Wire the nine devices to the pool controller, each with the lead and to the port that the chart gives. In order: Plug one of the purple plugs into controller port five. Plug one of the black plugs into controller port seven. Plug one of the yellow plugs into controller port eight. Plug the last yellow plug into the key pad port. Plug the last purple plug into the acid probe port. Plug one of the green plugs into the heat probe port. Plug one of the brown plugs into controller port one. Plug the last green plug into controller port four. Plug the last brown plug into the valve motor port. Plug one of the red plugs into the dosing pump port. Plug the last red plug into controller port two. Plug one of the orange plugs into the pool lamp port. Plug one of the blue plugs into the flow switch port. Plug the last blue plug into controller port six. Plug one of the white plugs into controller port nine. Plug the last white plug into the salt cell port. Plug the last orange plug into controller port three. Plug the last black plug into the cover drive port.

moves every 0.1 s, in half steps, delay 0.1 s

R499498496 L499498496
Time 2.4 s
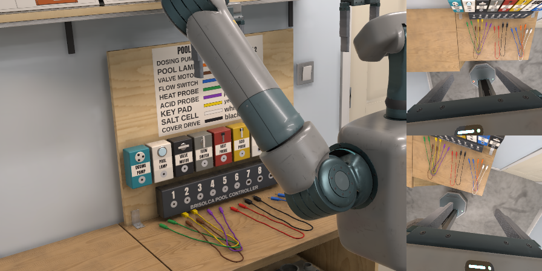C516 R617554654500600500577500564128e691518625 L512557594500600500576500564128e500507511

B500497499
B498488496
B496475493
B495462490
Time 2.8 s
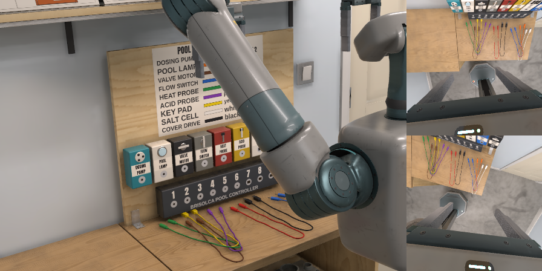C516 R619553655501600500577499564128e693518626 L513557596501600500577499564128e502507513

B493452487
B492444483
B490438482
B490435481
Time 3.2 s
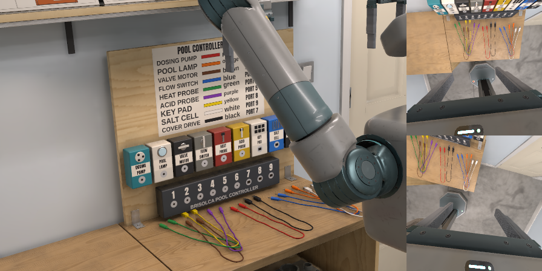C516 R648554668500600500580500560128e720518634 L539556614500600500580500560128e523507531

B490435481
B491437481
B491442483
B492449485
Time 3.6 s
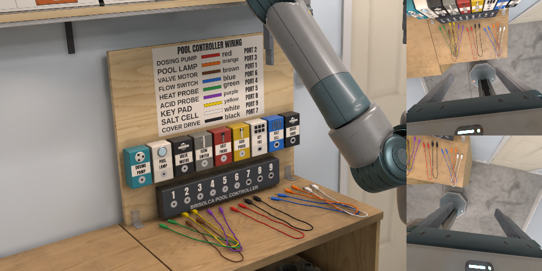C516 R679554679500600500583500556128e749518642 L567556631500600500583500556128e547507549

B494459488
B496470492
B498483495
hold
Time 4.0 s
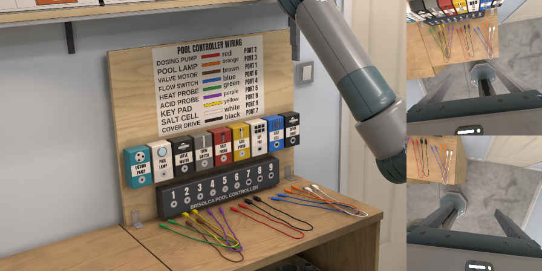C516 R695554684500600500584501554128e763518646 L582556639500600500584501554128e559507558

hold
hold
hold
hold
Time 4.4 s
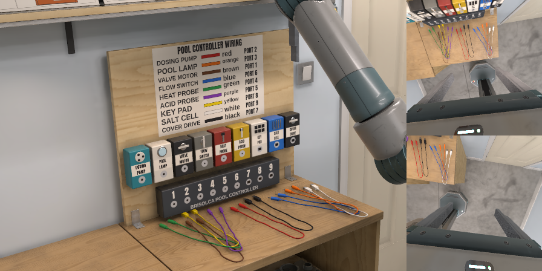C516 R693554684500600500584500554128e763518646 L580557638500600500584500554128e559507558

hold
hold
hold
L497500495
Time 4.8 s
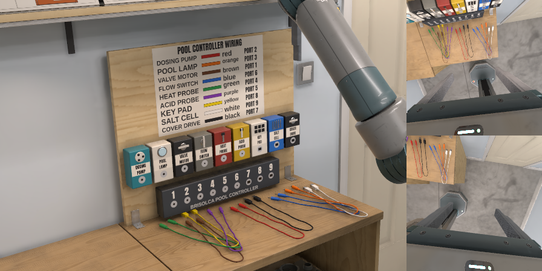C516 R695554684500600500584500553128e764518646 L582556639500600500584500554128e559507559

hold
hold
hold
hold
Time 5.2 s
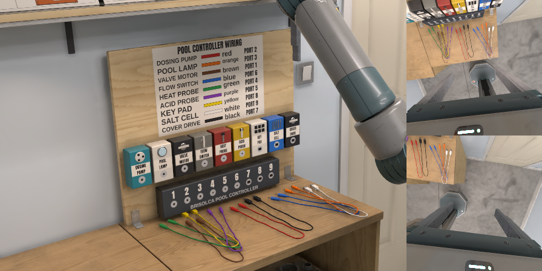C516 R694554684500600500584500554128e763518646 L582557639500600500584500554128e559507558

L501500498501498498500
L504504501503496495500
L512510505504492491500
L520516511504488484500
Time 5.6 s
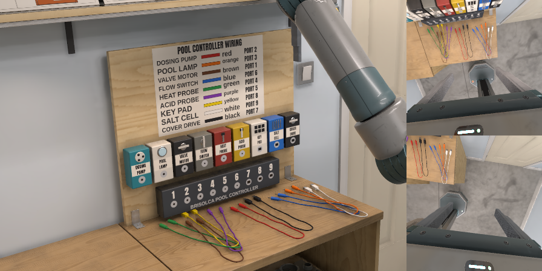C516 R694554684500600500584500554128e763518646 L582557639502600501583498555128e559507558

L529520517507484478500
L537522523508480473500
L544524526508474467500
L553524530506468461500
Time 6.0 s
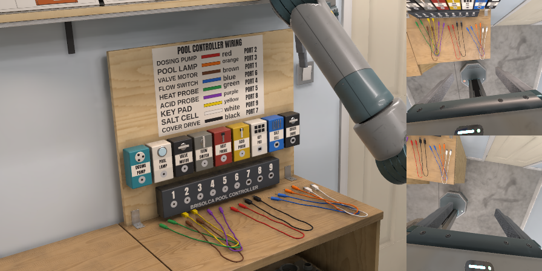C516 R694554684500600500584500554128e763518646 L588561643515599505576485563128e555510559

L560522532507464455500
L565518535505458449500
L570510538501452442500
L572504539496446435500
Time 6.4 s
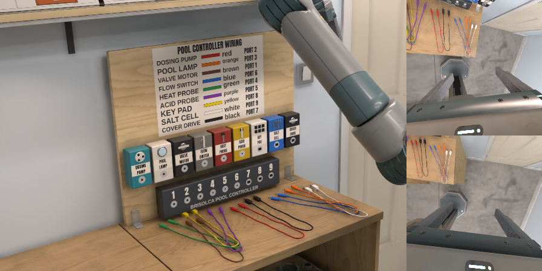C516 R695554684500600500584500554128e763518646 L598564649537592513555467577128e548515559

L571492544492442428500e441554503
L566484547486436423500e436560502
L558474549478432417500e434564499
L545464552471428412500e433566497
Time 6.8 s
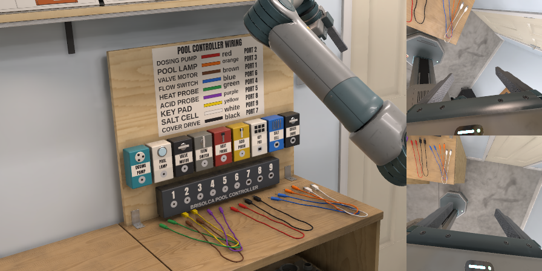C516 R694554684500600500584500554128e763518646 L609563657564573526511459591128e539523559

L531456554463426406500e434570494
L513452559456426402500e433574490
L491452562451424397500e435578488
L467454564443424393500e436580484
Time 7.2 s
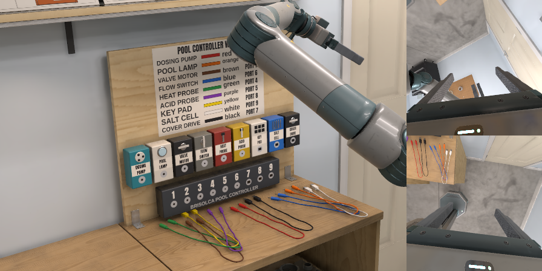C516 R694554684500600500584500554128e764518646 L613557665579546540464482591128e532530558

L443464566438424388500e437584479
L420478564433426385500e440584476
L398496562431428384500e443586473
L378518556428428382500e447586470
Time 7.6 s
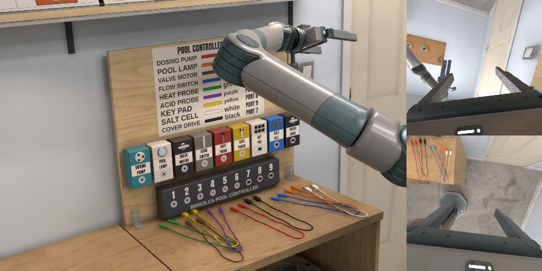C516 R694554684500600500584500554128e764518646 L602552677574513566438551560128e520545553

L364542550426428381500
L355566538425430379500
L349594525426430381500
L349618508428430382500e463582460
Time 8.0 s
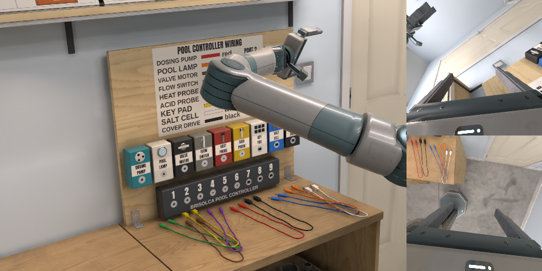C516 R694554684500600500584500554128e764518646 L583559684552503586468594516128e515554549

L353640491429430386500
L360654470432428390500
L370668451434428395500
L383676431437428401500
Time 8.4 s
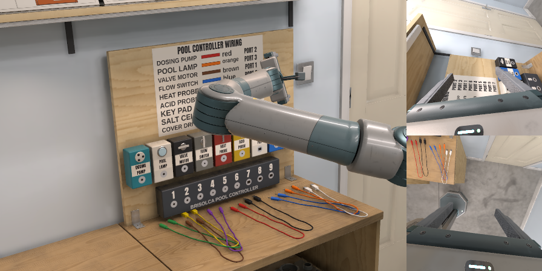C516 R694554684500600500584500554128e763518646 L557584682518519597540588476128e508570540

L397682415439428408500
L414680398441428416500
L427674387443428424500
L443664376445430432500
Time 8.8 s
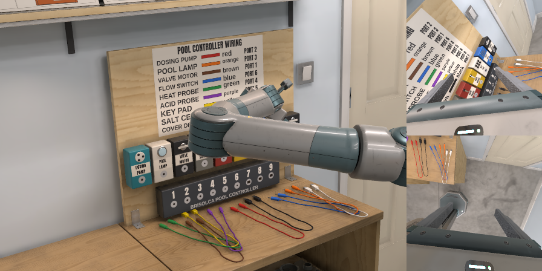C516 R694554684500600500584500554128e763518646 L542613667497546589585548478128e505580532

L456650369449432439500
L465638366451436447500
L476624366455440456500
L483608370457446462500
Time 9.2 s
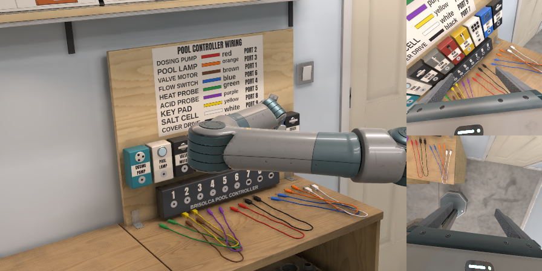C516 R694554684500600500584500554128e763518646 L535636647486570570599515504128e505585524

L489592377461450469500e499522473
L494578388464456474500e497524474
L499564399470462479500
L500550413475468484500
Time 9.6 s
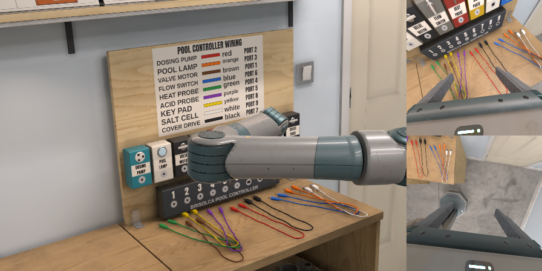C516 R694554684500600500584500554128e763518646 L534650628483584551596502528128e505589519

L502538427478474487500
L501528442483480492500
L502518460488486495500
L502510477493492498500
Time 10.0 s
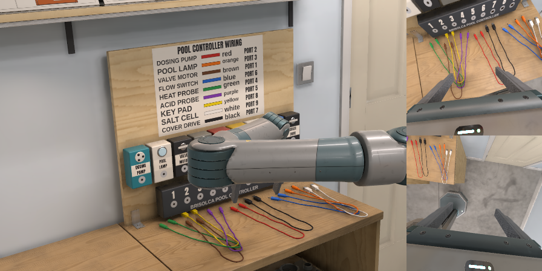C516 R694554684500600500584500554128e764518646 L534655619483590541592500539128e505590517

hold
L501500496498498499500
L501498498
hold
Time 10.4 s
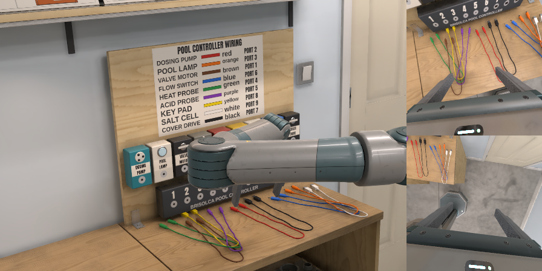C516 R694554684500600500584500554128e763518646 L534656617483591538591500542128e505590517

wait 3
L501498498
L501496498
hold
hold
L501498498
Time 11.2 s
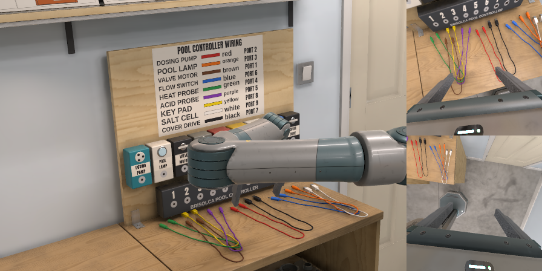C516 R694554684500600500584500554128e764518646 L534656617483591538591500542128e505590517

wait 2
L500484500
L493472506
L475486531501502502500
L456514561500504500500
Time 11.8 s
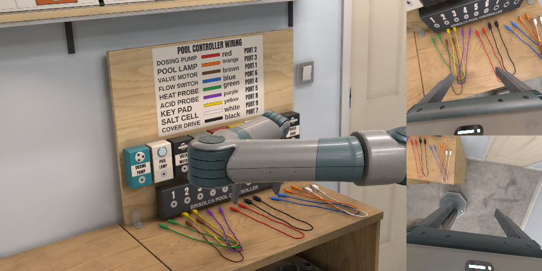C516 R694554684500600500584500554128e764518646 L533653617483591538591500542128e505589516

L442542585
L434554598500504500460
L431558601502504501460
L431560601502504501460
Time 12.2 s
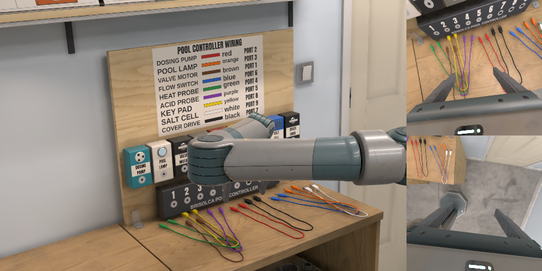C516 R694554684500600500584500554128e763518646 L524659630484591538592500540099e504591524

L431560599502504501460e502524580
L433560600502504501460e508522585
L431558601502504501473
L433558600502504501500
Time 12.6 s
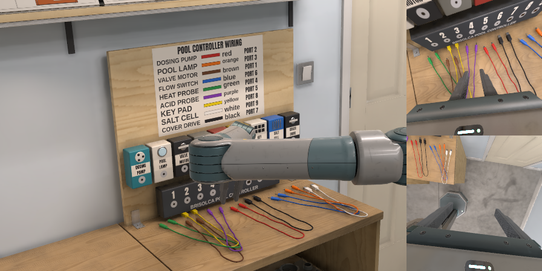C516 R694554684500600500584500554128e764518646 L512670648485591539593499537020e505596539

L432560598501504502500
L435558593501504504500
L450554577
L463544557503502503500
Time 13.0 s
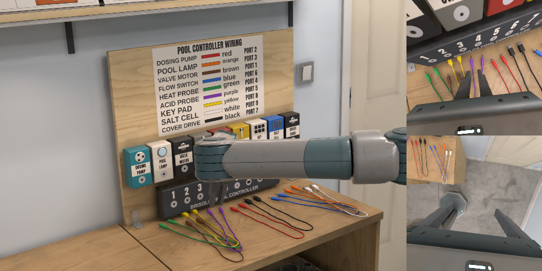C516 R694554684500600500584500554128e764518646 L502680663485591539594500535020e508601553

L479528532
L491514515
hold
hold
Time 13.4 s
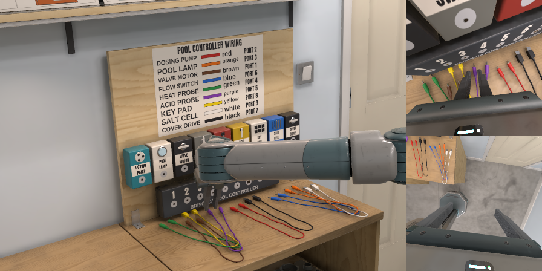C516 R694554684500600500584500554128e764518645 L499684667485591540594500535020e509604557

hold
hold
L499510504
L498522509e507510519
L497530513500498500500e509510527
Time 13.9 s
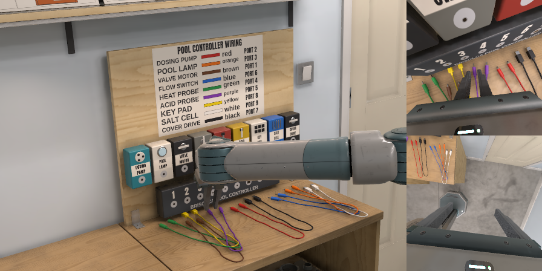C516 R694554684500600500584500554128e764518646 L499685668485590540594501535020e509605558

L497528511e508510525
hold
hold
hold
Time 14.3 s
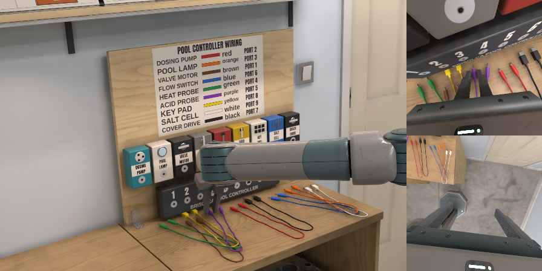C516 R694554684500600500584500554128e763518645 L498689669485591539594501535020e510606560

hold
L502498499500500500480
hold
hold
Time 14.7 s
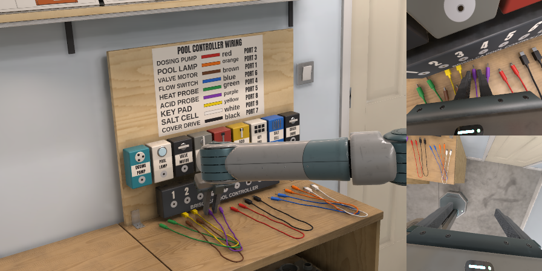C516 R694554684500600500584500554128e763518645 L498689669484591540594501535012e510606560

hold
L503490495
L503478489
L513462486502498499500
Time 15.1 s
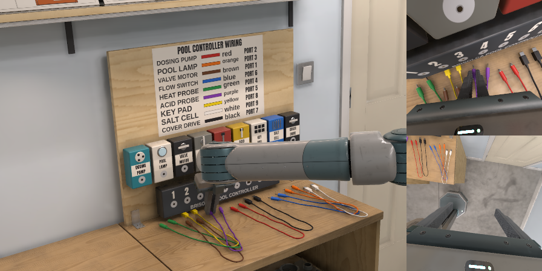C516 R694554684500600500584500554128e763518645 L498689670485591539594501535011e510606560

L526446489502494499500
L544444501500490500500
L558452518499484498500
L569466536498480499500
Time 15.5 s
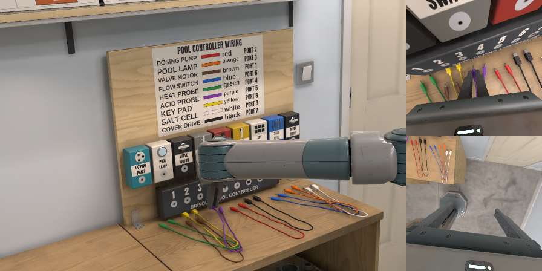C516 R694554684500600500584500554128e764518645 L501682668484590540593500538011e509603558

L576474546500478500500
L573480551500478500500e530490575
L567484553500480500500e534492576
Re497498503 L547488548500484500500e532494568
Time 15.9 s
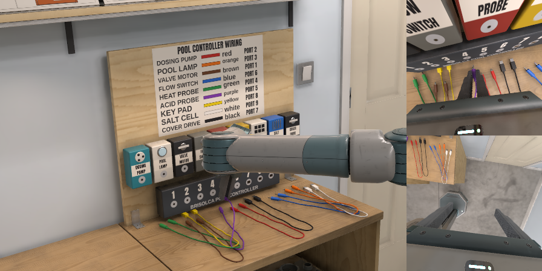C516 R694554684500600500584500554128e763518645 L513678675480591537588500548011e512601567

L525494539e526502551
L505500526e517506535
Le509504518
hold
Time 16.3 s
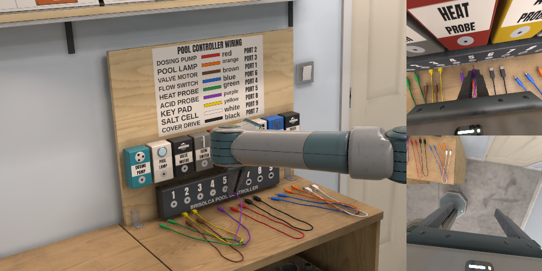C516 R695554684500600500584500554128e764517646 L518677682477591535584500554011e516600576

hold
hold
hold
L497498505502498501500
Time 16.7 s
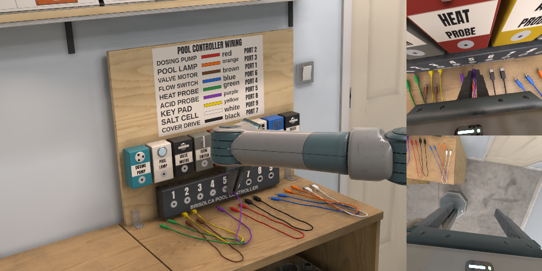C516 R694554684500600500584500554128e764518645 L518677683477591536584500554011e516600576

L492498510
L488498518
L487498520502500501500
L485498522
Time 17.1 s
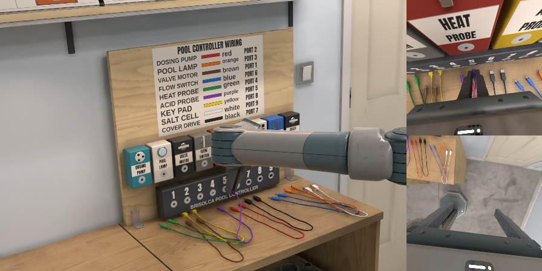C516 R694554684500600500584500554128e764518645 L517677684476590536584500554011e517600577

L484498525
L482498527
L484496525
L483498523
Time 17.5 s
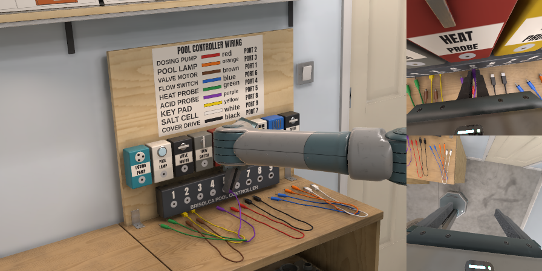C516 R695554684500600500584500554128e763518645 L515677687477591535584500554011e519601581

L489496515
L492496508
L498496501
hold
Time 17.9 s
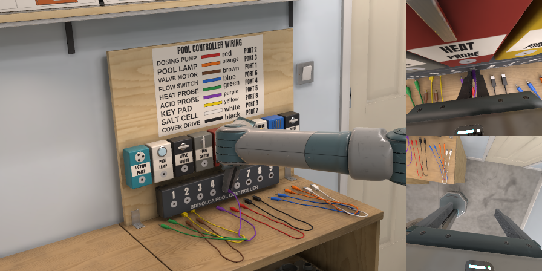C516 R695554684500600500584500554128e763518646 L514677688477591534584500554011e520601581

hold
hold
hold
L499496502502500501510
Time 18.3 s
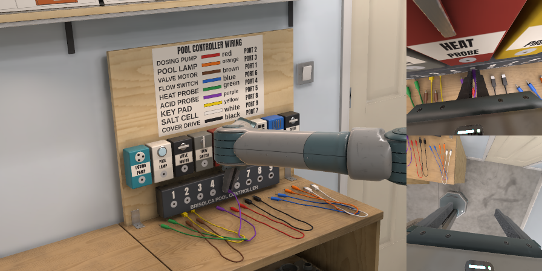C516 R694554684500600500584500554128e763518646 L514677688477590536584500554011e519601580

hold
L500498500
hold
L502490493
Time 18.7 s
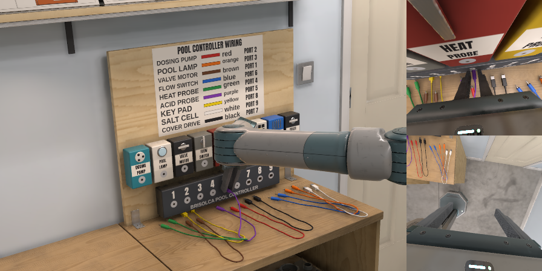C516 R694554684500600500584500554128e764518645 L514677688476590536584500554021e519601580

L507474488e496484491
Re495500503 L527462483e494476491
L558462483e497472497
Re492506502 L588484490499502498500
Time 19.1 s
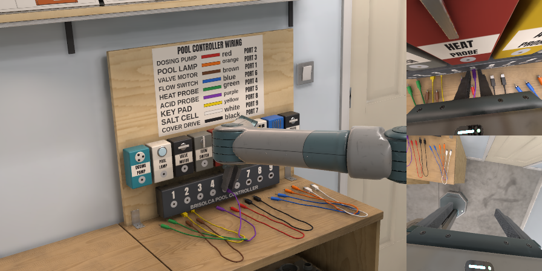C516 R694554684500600500584500554128e764517646 L515674687476590537584500555021e518599579

L606510503
L613534514498502499503
L615554520498502499500
L594556521
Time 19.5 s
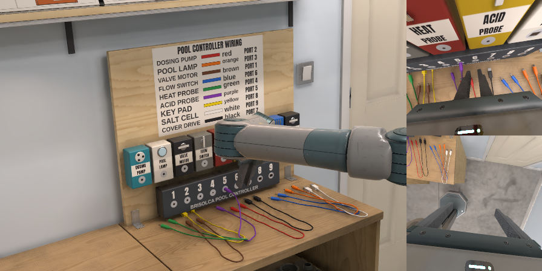C516 R694554684500600500584500554128e764518645 L532675687477590536584500554024e521599585

L561554519
L531542515
hold
hold
